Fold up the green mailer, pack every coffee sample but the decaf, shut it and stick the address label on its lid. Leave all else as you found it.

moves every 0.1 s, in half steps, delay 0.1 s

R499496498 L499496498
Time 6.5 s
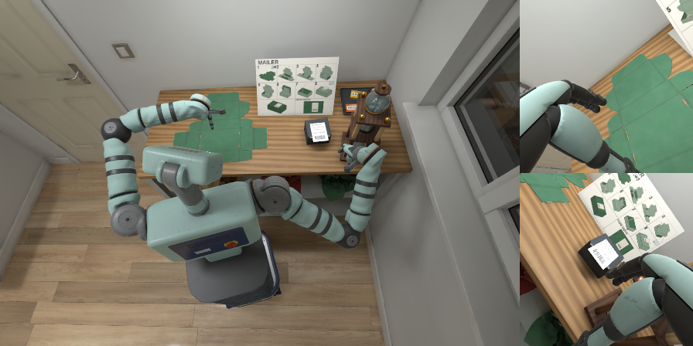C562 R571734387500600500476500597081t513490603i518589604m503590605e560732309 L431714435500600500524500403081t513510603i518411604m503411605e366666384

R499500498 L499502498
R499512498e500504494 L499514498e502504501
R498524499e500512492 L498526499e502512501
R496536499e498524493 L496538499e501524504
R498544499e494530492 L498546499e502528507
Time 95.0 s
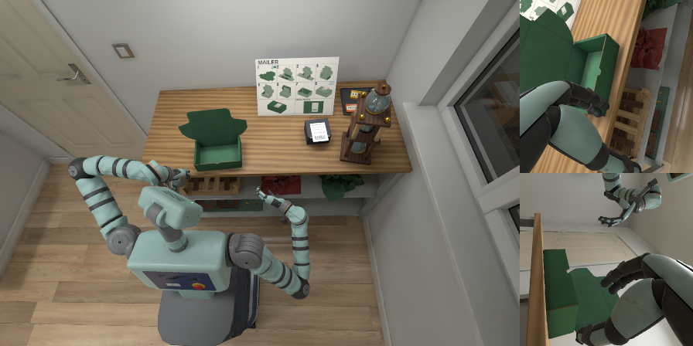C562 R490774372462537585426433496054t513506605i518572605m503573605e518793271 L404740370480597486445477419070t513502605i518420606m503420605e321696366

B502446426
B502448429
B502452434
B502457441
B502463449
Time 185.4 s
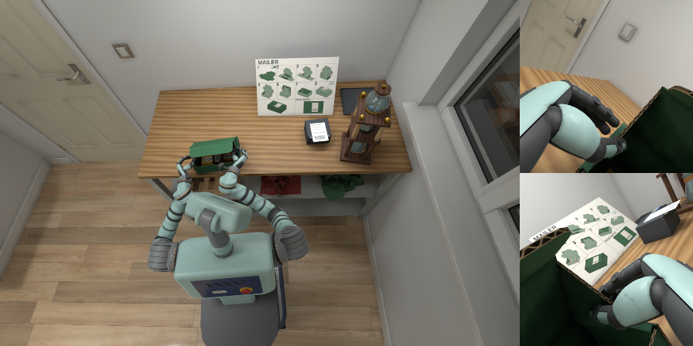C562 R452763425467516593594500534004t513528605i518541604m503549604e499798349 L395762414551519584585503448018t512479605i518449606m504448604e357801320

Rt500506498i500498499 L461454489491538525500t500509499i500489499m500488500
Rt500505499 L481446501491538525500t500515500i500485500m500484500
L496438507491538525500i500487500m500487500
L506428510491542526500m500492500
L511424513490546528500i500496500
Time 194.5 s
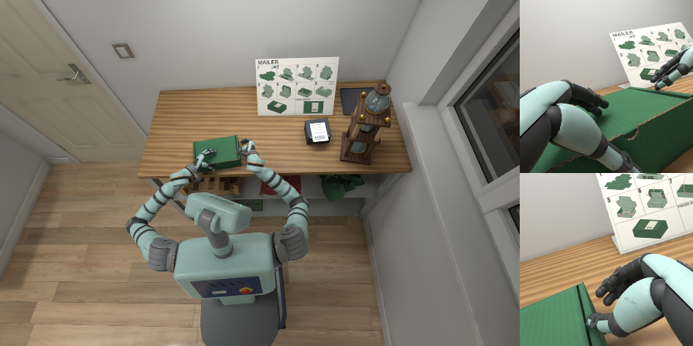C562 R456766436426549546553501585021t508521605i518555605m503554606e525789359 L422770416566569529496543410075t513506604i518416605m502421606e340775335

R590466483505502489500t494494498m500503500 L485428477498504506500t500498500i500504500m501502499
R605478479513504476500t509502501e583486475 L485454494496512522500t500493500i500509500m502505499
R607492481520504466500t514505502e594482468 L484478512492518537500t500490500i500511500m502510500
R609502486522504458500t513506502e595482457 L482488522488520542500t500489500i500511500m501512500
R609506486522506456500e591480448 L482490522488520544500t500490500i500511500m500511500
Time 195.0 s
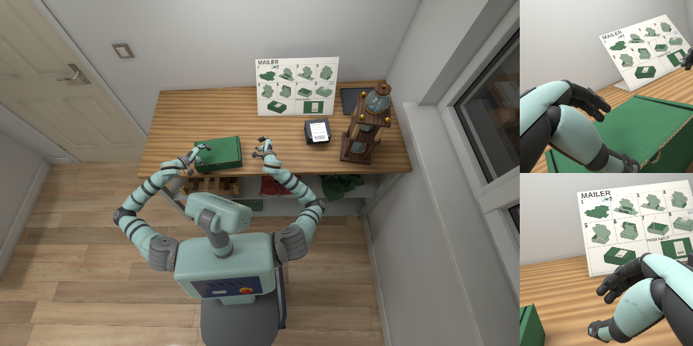C562 R482762432439558554553480582027t507518604i518558605m503557606e543786355 L418758415554582520479536409057t513497605i518426605m503430605e334757340

R610504484522506456500e589474441 L482488520490520545500t500490500i500511500m500505500
R611502482522506456500e586470434 L483488518490520545500t500491500i500505500m500504500
R608504484522506456500e580464428 L485488519490520543500t500492500i500505500
R608504486524506457500e572462424 L486490519490520543500t500498499i500503499m500503499
R610504484524506457500e563462422 L485490519492520544500i500501500m500501500
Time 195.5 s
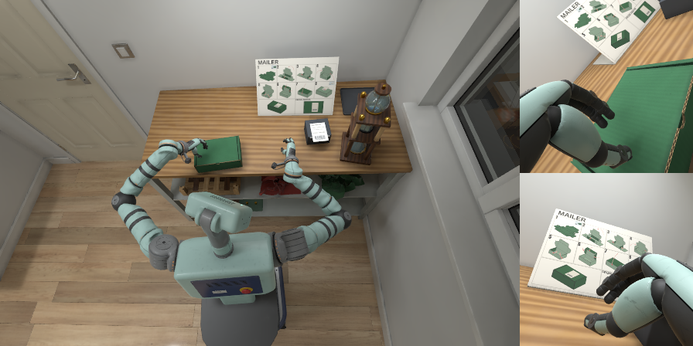C562 R513763429468564570541443571024t512521605i518558605m503558606e568778337 L411756421518598504451512413034t513484605i518437606m504439605e340740350

R610506484522508456500e551464421 L484492521492520545500t500499500i500501500
R608506484522508456500e538470423 L482492520490518545500t500493499i500504500m500502500
R608506484522506456500e526484426 L483492518490518543500t500497500i500501500m500499500
R608508486524506457500e514500433 L483494518492520544500m500499500
R594506488521506462500 L486494515493518540500
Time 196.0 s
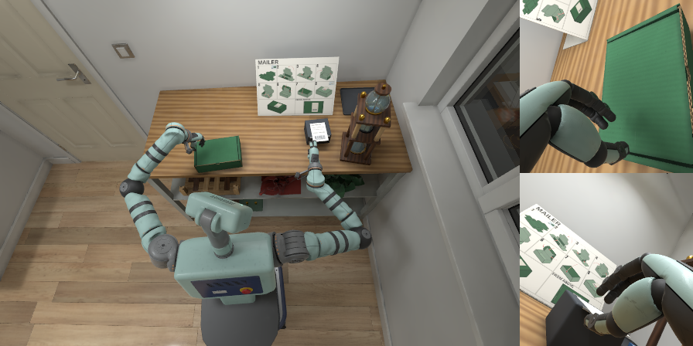C562 R545765425498554584514417554024t512521605i518558605m503558606e582768315 L405754426476597495437480425028t513481604i518441605m504440605e351730360

R552504491512504478500 L492494508496508522500
R514500495 L496496501498502506500
hold
hold
R499496498
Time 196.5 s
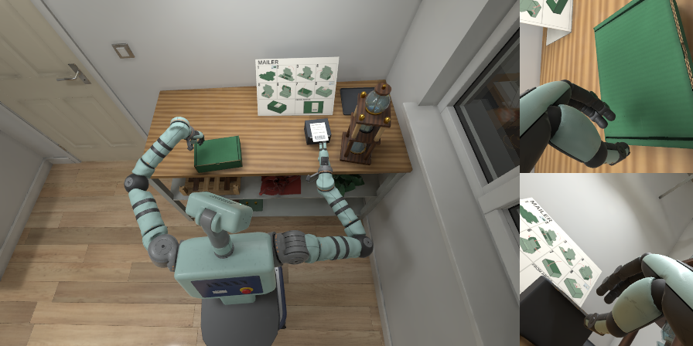C562 R555766424507547588504412547024t512521605i518558605m503558606e582770307 L403754428462592494436469430030t513481604i518440605m504439605e357726364

L501498496
hold
hold
R497504518 L497500497
R498510537
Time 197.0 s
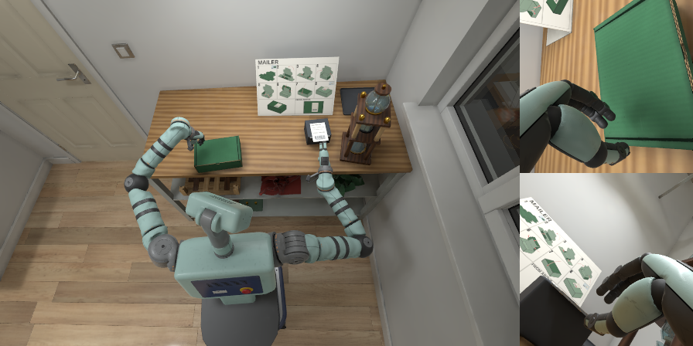C562 R555766425507547588504412547024t512521605i518558605m503558606e582770307 L404754428462592494436469430030t513481604i518440605m504439605e357726364

R499512541
R499508541
R501502542
R502498538e490500543
R500496523e495496528
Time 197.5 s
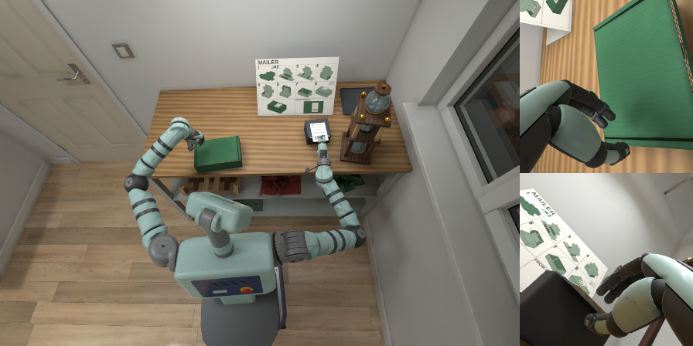C562 R555769437507547588504412547024t512521605i518558605m503558606e578774317 L404754428462592494436469430030t513481604i518440605m504439605e357726364

hold
hold
Rt501504500i500497500m500496500
Rt501506500i500494500m500494500
Rt500506500
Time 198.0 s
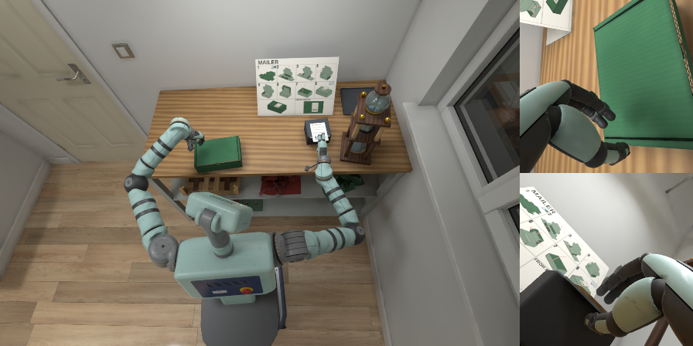C562 R556769439507547588504412547021t512522605i518556605m503556606e578774320 L404754428462592494436469429030t513481604i518440605m504439605e357726364

Rt500506500i500494500m500494500
R499496498t500506500i500494500m500494500
Rt500506500i500494500m500494500
Rt500506500i500494500m500494500
Rt500506499i500494499m500494499
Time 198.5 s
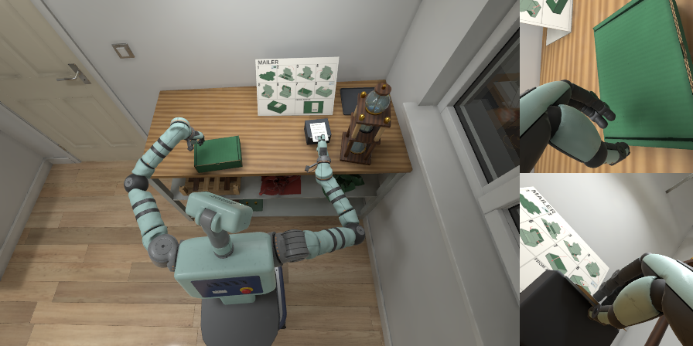C562 R556769439507547588504412547004t513531605i518547606m503547606e578774320 L404754428462592494436469430030t513481604i518440605m504439605e357726364

Rt500505498i500497498m500498498
Rt501510496i499494497m501496497
Rt502515493i499491495m501494496
Rt502514494i499490496
Rm500493497
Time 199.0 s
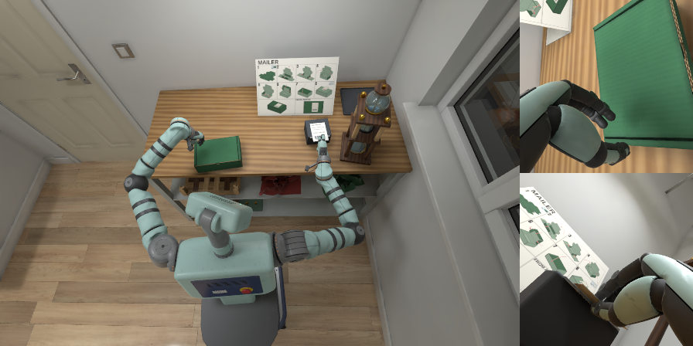C562 R556769439507547588504412547000t513535604i517545605m503547605e578774320 L404754428462592494436469430030t513481604i518440605m504439605e357726364

Rt501512495
Ri499490496
Rm501492496
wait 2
R499498496
R500488485
R501476475
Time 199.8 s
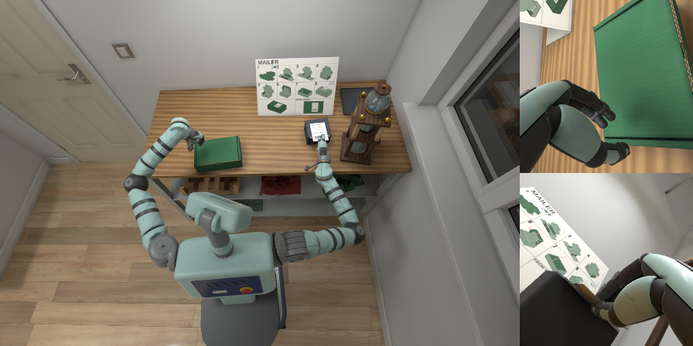C562 R555769439507547588504412547000t513536603i516545605m504546605e578774320 L404754428462592494436469430030t513481604i518440605m504439605e357726364

R500464469
R499456475
R498454483m500496498
R499452487
R499452489e514456502
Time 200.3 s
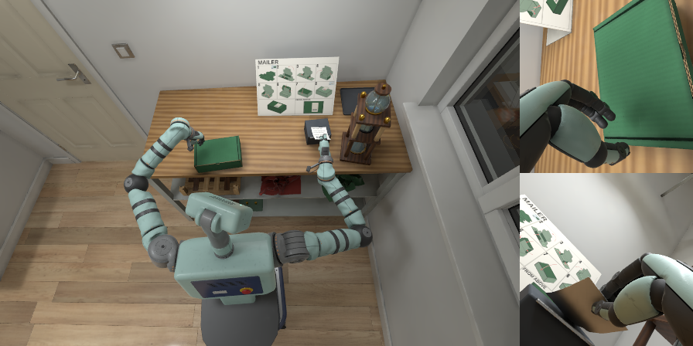C562 R556759434506547588504412547000t513536603i516544605m504544604e582766316 L404754428462592494436469429030t513481604i518440605m504439605e357726363

R500450492e514456504
R498450491e512458503 L499496496
R498454491
R500470494
R499486496
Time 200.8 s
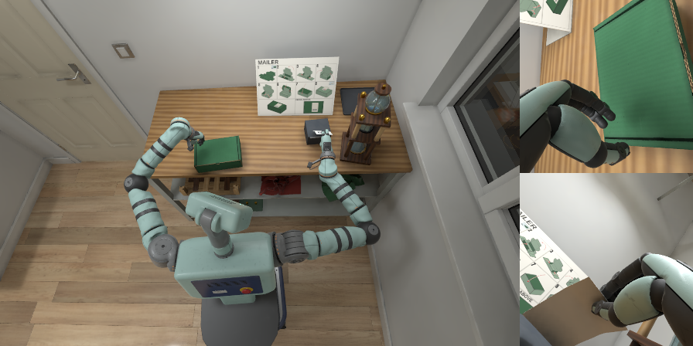C562 R556747432506547588504412547000t513536603i516544605m504544604e586754316 L404754428462592494436469430030t513481604i518440605m504439605e357726364

hold
hold
hold
hold
hold
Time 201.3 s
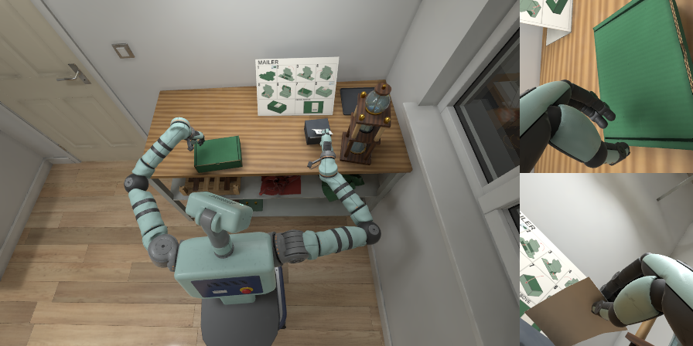C562 R556747432507547588504412547000t513536603i516544605m504544604e586753316 L404754428462592494436469430030t513481604i518440605m504439605e357726364

R499494496
hold
hold
R497496497
Rt500511496i500490496
R474494497
